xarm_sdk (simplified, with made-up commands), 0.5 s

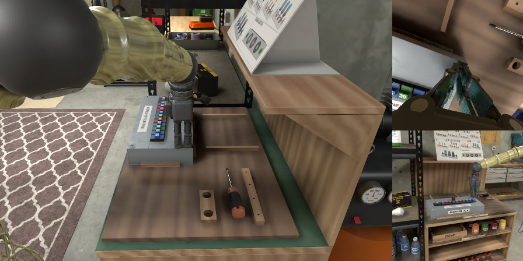R 759 -173 96, 0 0 -100, -35 -94 0, 7. Camera 472 -843 558, 38 77 -50, 90 -44 1
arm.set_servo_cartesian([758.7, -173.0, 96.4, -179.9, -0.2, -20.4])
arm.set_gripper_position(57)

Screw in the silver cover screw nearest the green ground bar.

arm.set_servo_cartesian([770.4, -162.3, 94.6, -180.1, -0.2, -74.1])
arm.set_gripper_position(0)
